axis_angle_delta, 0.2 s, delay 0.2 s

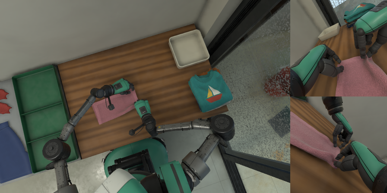R 451 -162 25, 34 3 -94, 94 7 34, 0, tips 16 38 125, 17 54 126, 6 45 63, -11 43 56, -22 42 51. L 540 -147 24, -14 -34 -93, -26 92 -30, 3, tips 16 -34 124, 16 -60 125, 6 -44 75, -10 -40 66, -21 -39 60. Base. Camera 301 -155 1164, 16 -5 -99, -32 -95 0

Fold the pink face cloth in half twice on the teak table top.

right position: 0.0 0.0 -0.1; rotation: -0.08 0.99 -0.08 0.1; thumb: 0.0 1.4 -0.5; index: 0.2 -1.6 -0.6; middle: 0.0 0.0 0.1; ring: 0.0 0.0 0.0; little: 0.1 -0.1 0.1
left position: 0.7 0.2 0.0; gripper: 0.5; thumb: -0.2 0.2 0.0; index: 0.0 -0.1 0.0; middle: 0.0 0.0 0.0; ring: 0.0 0.0 0.0; little: 0.0 0.0 0.0
base: 0.0 0.0 0.0
